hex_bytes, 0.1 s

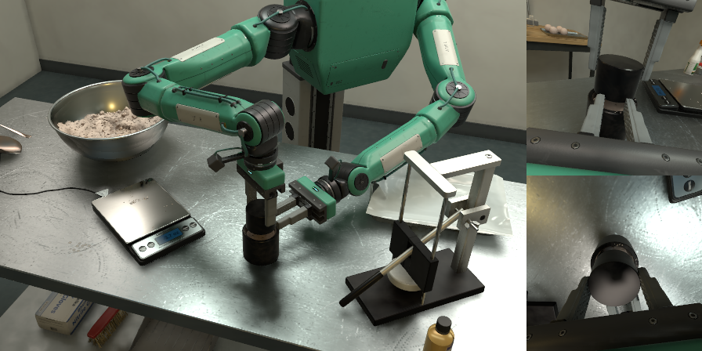R -10 737 910, 0 100 0, -52 0 85, 62. L 24 778 934, -82 9 -56, -57 -2 82, 26. Camera 1758, 0 58 81, 100 1 0

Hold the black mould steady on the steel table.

8008008178008008008787E8805804800800800C26
